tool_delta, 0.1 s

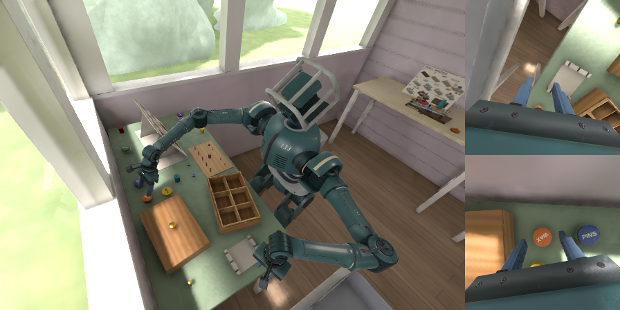R -363 866 609, -26 93 -27, -73 0 68, 64. L 176 791 239, -1 100 0, -75 -1 66, 40. Base. Camera 949, 5 70 71, 100 -8 0

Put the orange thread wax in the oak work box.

R497498509 B500500500
